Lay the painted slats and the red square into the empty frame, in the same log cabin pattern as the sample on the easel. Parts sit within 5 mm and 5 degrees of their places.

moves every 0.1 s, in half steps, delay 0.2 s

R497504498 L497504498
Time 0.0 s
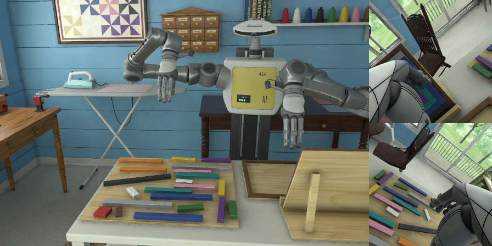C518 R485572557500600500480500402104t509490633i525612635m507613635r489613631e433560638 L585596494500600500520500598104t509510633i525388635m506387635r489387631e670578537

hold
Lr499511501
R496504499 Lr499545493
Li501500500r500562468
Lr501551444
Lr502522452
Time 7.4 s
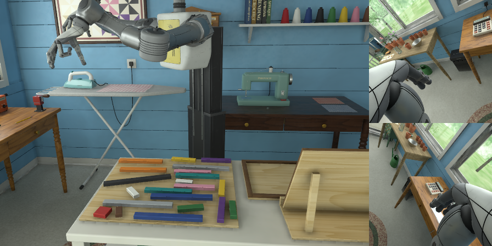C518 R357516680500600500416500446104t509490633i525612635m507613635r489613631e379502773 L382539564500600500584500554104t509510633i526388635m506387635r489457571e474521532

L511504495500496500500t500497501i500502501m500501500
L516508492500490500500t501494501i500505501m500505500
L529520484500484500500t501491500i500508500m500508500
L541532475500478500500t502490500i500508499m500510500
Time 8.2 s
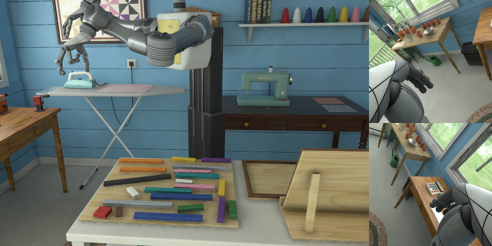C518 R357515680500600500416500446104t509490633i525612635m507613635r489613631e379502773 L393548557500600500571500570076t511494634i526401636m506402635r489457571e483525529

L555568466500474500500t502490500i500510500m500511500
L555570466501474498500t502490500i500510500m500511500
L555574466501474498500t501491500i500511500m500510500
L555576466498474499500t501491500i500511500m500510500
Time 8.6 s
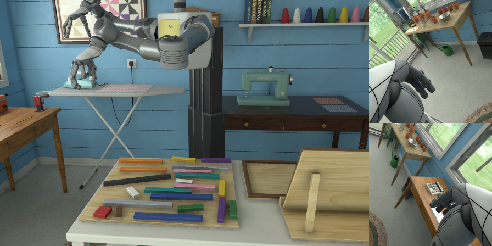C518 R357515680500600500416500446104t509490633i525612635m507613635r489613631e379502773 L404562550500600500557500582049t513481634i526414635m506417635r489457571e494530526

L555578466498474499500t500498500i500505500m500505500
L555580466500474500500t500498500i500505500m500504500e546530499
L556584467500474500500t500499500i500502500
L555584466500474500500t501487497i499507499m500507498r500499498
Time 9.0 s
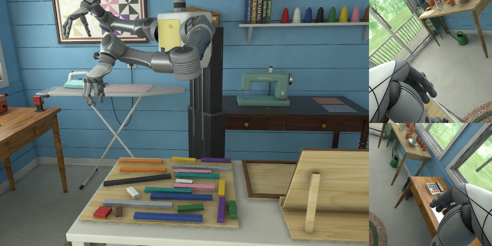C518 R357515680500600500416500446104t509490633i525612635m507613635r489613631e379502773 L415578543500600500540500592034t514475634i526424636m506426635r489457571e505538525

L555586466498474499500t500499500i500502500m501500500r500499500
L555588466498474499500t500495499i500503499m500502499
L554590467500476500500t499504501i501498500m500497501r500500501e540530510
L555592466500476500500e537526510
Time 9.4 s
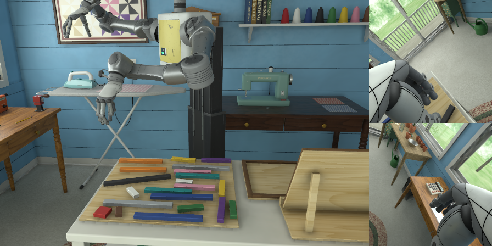C518 R357515680500600500416500446104t509490633i525612635m507613635r489613631e379502773 L426595536500600500522500598024t515469633i525428635m507429635r489456571e515547527

L556594467500474500500i500498501e536528512
L555594469500474500500
L554596467499474502500
L554596467497474500500
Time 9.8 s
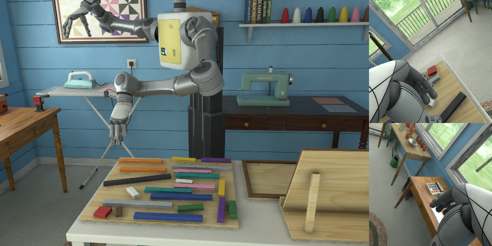C518 R357515680500600500416500446104t509490633i525612635m507613635r489613631e379502773 L437615529500600501504499600028t515471634i526426636m507427635r489456571e523553530

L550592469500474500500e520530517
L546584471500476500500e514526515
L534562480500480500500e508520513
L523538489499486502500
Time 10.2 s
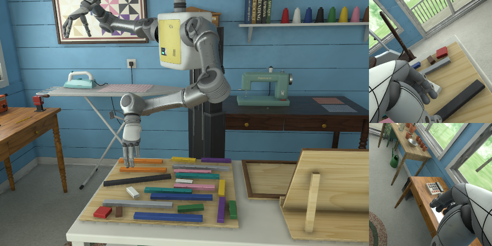C518 R357515680500600500416500446104t509490633i525612635m507613635r489613631e379502773 L447634522500600501485499599028t515471634i526427636m507427635r489456571e528560534

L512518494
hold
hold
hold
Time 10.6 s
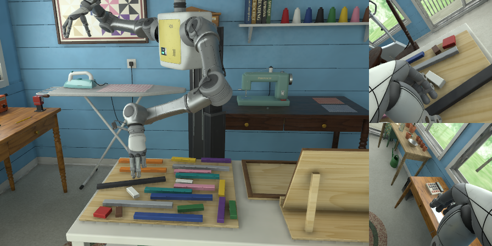C518 R357515680500600500416500446104t509490633i525612635m507613635r489613631e379502773 L450639520500600500479500598028t515471634i526427636m507427635r489456571e529563535

L496500495i500501500
L491500489
L484500478
L478500472
L482500474
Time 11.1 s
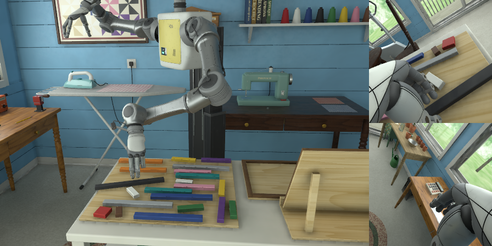C518 R357515680500600500416500446104t509490633i525612635m507613635r489613631e379502773 L449639518500600500479500598028t515471634i525427636m507427635r489456571e528562535

L489502482
hold
hold
hold
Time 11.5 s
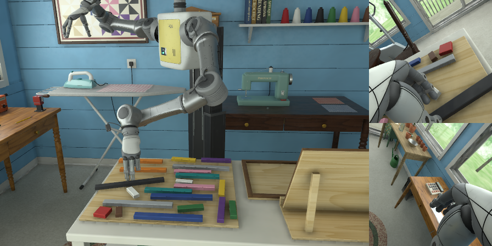C518 R357515680500600500416500446104t509490633i525612635m507613635r489613631e379502773 L445639514500600500479500598028t515471634i525427636m507427635r489456571e525562535

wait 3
L503502500
hold
hold
L502502501
L502506501
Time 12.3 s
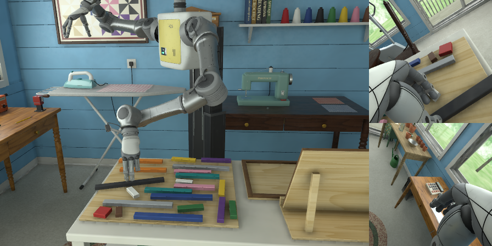C518 R357515680500600500416500446104t509490633i525612635m507613635r489613631e379502773 L445639513500600500479500598028t515471634i525427636m507427635r489456571e525562535

L503530502
L505554504e487518511
L503550502
L502530501
L502518504500500500500
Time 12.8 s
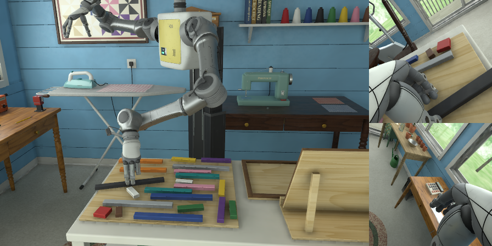C518 R357515680500600500416500446104t509490633i525612635m507613635r489613631e379502773 L446646514500600500479500598028t515471634i525428636m507427635r489456571e524565537

L503518502i501498500
Lt500500501
Li500499500
L503516502t500496500i500502500m500502500r500500499
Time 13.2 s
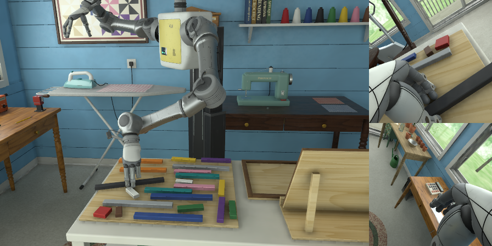C518 R357515681500600500416500446104t509490633i525612635m507613635r489613631e379502773 L445647514499600499479500598028t515471634i526428635m507427635r489456571e523566537

L502504504t500492498i499505499m500505499r500500497
L499492504t500491498
L499496502t500496499i500502500m500502499r500500497
L500504503t499505501i500499501m500498501r500500497
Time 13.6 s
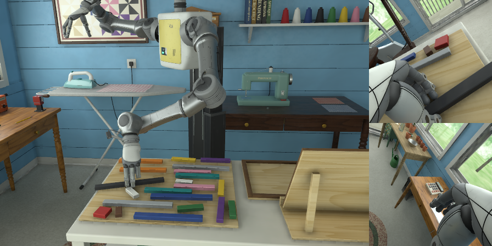C518 R357516680500600500416500446104t509490633i525612635m507613635r489613631e379502773 L445647514500600500479500598020t516467633i525431635m507430635r489456569e523566537

L503508502
L503504502i500498500m500498501r500500501
Li500497500m500498500r500500505
hold
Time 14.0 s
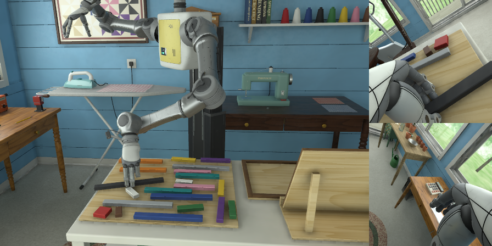C518 R357515680500600500416500446104t509490633i525612635m507613635r489613631e379502773 L445646514500600500479500598024t515470634i525430635m507429635r489456566e523566537

Lt500502500
hold
Lt500502501
L502504501t500502501i501498500
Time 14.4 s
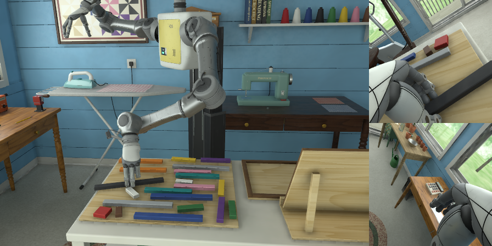C518 R357515680500600500416500446104t509490633i525612635m507613635r489613631e379502773 L445646514500600500479500598028t515471634i526427635m507427635r489456571e523566537

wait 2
Lt500497500i500504500m500504500
Lt501496500m500505500
Lt501495500i499504500m500505500
Li500504500m500504500
Lt501495500i500504500m500503500
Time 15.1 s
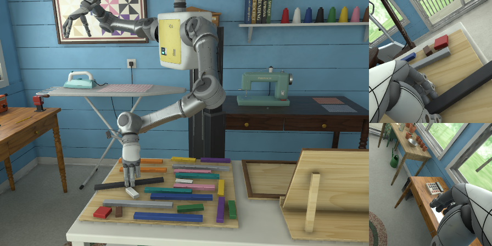C518 R357515680500600500416500446104t509490633i525612635m507613635r489613631e379502773 L445646515500600500479500598022t515469634i526430635m507432635r489456571e523566537

Lt500497499i499500500m500501499
Lt500496499i499499500m500501499r500500498
Lt501494499i500502500m500504499r500500497
Lr500500497e503518512
L500506500i500503499r500500497e512548534
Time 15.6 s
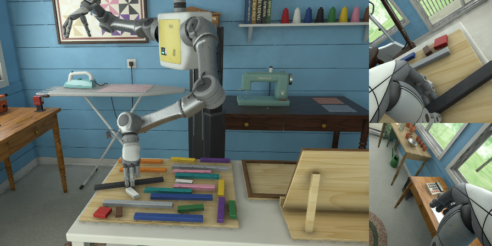C518 R357515680500600500416500446104t509490633i525612635m507613635r489613631e379502773 L445646514500600500479500598019t516468634i525432636m507433635r489456569e523566537

Le517570555
Le513578567
Lr500499499e507576572
Le501572577
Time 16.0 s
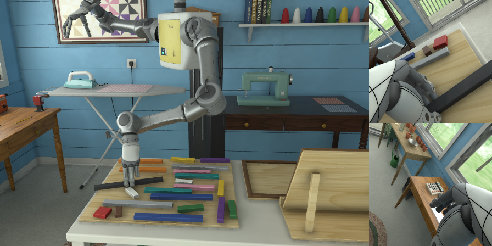C518 R357515680500600500416500446104t509490633i525612635m507613635r489613631e379502773 L445646514500600501479499598018t516467635i526433635m507433636r489456566e526578547

Le493568581
L504506501e485564585
Le476560587
Le468552588
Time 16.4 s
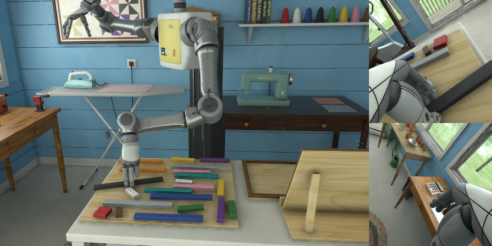C518 R357515680500600500416500446104t509490633i525612635m507613635r489613631e379502773 L444646514500600501479499598018t516467635i526433635m507433636r489455565e525592563

Le461546588
Le453538587
Le446532587
L504506498e439524587
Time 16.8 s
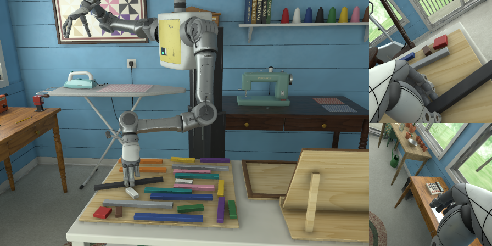C518 R357515680500600500416500446104t509490633i525612635m507613635r489613631e379502773 L445646515500600501479499598018t516467635i526433635m507433636r489455565e518602581

L506500499e444514570
L504486501498500499500e474504528
L507468500e501498491
L519458501500502500500e516498485
